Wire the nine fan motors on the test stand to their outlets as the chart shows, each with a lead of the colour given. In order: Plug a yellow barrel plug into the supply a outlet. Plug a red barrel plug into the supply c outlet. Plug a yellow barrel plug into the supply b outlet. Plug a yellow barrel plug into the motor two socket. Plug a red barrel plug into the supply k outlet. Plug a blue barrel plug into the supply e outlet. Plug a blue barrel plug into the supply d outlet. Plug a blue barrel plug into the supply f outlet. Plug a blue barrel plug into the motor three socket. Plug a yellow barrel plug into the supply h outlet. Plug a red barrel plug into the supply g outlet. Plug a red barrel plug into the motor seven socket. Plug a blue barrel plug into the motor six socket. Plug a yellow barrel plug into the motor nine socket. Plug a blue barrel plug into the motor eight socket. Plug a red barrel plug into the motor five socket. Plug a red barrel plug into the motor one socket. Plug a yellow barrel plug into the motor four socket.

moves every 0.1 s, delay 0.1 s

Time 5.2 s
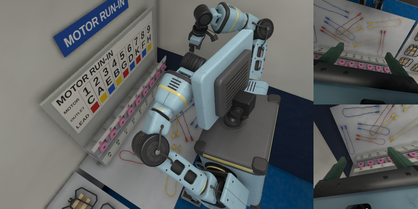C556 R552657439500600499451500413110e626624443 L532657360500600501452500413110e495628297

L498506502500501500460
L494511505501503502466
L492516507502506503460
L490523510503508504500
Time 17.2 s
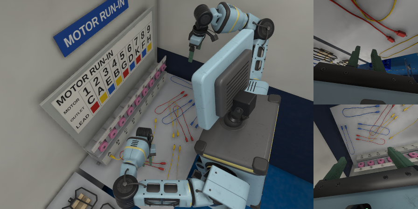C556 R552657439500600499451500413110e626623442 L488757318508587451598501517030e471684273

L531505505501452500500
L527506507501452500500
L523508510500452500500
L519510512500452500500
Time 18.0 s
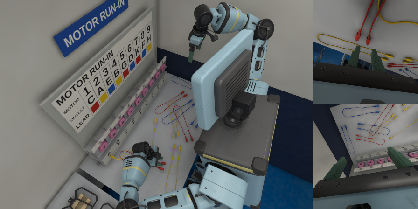C556 R553657439500600499451500413110e626624442 L508765325549587497506500600030e475694253

hold
L500501500501500500500
L500500500
L499500500500500500497
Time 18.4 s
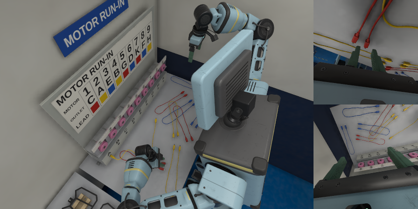C556 R552657439500600499451500413110e626624442 L510770325549587500501500600030e475696253

L498502501
L498505501
L499508501
L499511500
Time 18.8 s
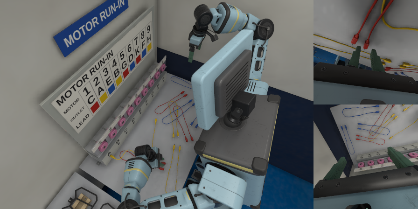C556 R552657439500600499451500413110e626624442 L510771326549587500501500600027e475697253

L500512500
L500511500
L500507500
hold
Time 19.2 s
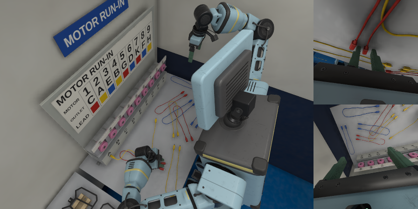C556 R552657439500600499451500413110e626624442 L510775326549587500501500600027e475699254

hold
L500500500500500500473
hold
hold
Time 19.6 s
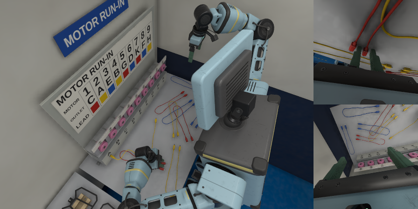C556 R552657439500600499451500413110e626624442 L510776326549587500501499600016e475699254

hold
hold
hold
L500493500
L499487500500501500500
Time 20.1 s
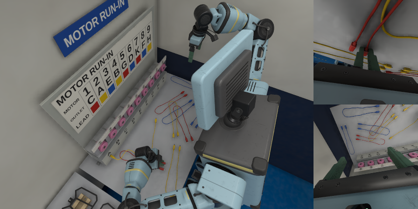C556 R552657439500600499451500413110e626624442 L510776326549587500501500600012e475699254

L497484502500509500500
L495486503500520500500
L492489505500533500500
L489492505500543500500
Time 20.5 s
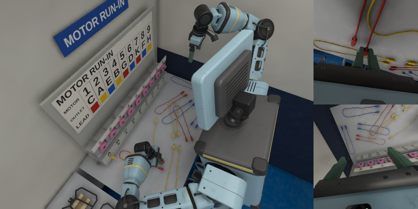C556 R553657439500600500451500413110e626624442 L508769326548587490521499598012e474697257

L487494506500548499500e496493548
L484495508500548500500e498491548
L482496510500548500500e501491545
L480497512500548500500
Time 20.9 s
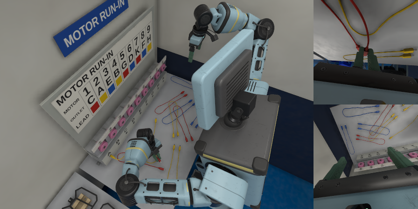C556 R552657439500600500451500413110e626623442 L502767329531587461579499561012e472694276

L478497514500548500500
L477499515500548500500
L477499517501549500500
L478498518501549500500e504486521
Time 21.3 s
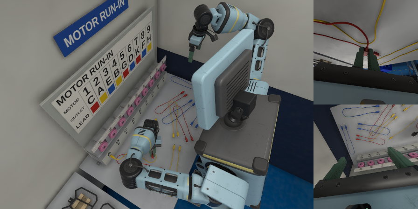C556 R552657439500600499451500413110e626623442 L492766336498587450600499494012e474691292

L481499517500548501500
L483499517500548500500
L484499518500548500500
L484499520501548500500
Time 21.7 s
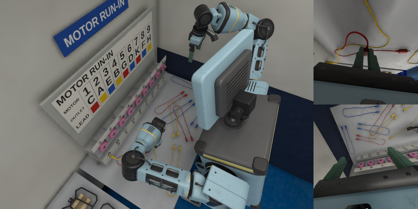C556 R553657439500600499451500413110e626623442 L484765343465587465571500429012e475686298

L484500521501548499500
L482500521500548499500e497483488
L480500523500548500500e496483484
L478500526501547500500e496486481
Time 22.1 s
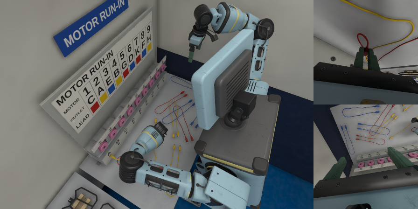C556 R552657439500600499451500413110e626623442 L477765352450587497506500400012e474679295

L471500529500541500500e497489483
L464498531500533500500e499492490
L464499527501519499500e500497498
L469500520501507499500
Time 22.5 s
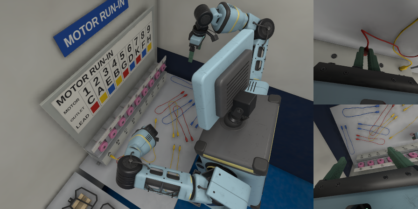C556 R553657439500600500451500413110e626623442 L464765365456587523453500412012e473674289

L482500511
hold
hold
hold
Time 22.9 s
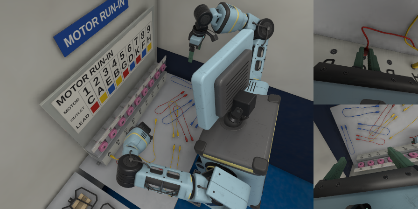C556 R552657439500600499451500413110e626623443 L458765369457587525450500413012e473675291

L499500500
L498500501
L496499503499500500500
L496499503
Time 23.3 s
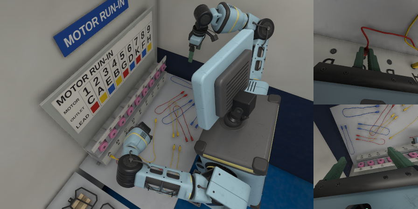C556 R552657439500600499451500413110e626623442 L457765369457587525451500413012e473675291

L495499503
L495500503
L495500503
L493500502
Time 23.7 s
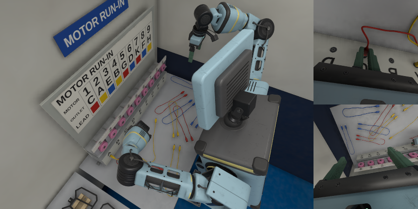C556 R553657439500600499451500413110e626623442 L455765370457587524450500413012e474675292

L492500503
L491501504
L490501504
L489501505
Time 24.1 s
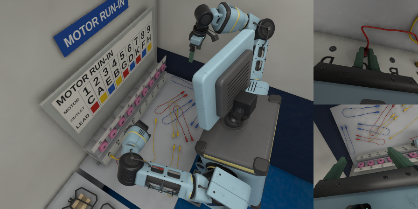C556 R553657438500600500451500413110e626623442 L454765371458587524450500413012e474675292

L489501505
L488500505
L486500506501499501500
L498501501501500501500
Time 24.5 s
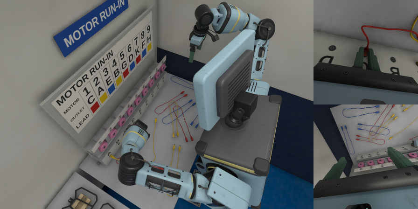C556 R553657438500600500451500413110e626623442 L454765371459588523450500413012e474676293

hold
hold
L498500501
L498500501
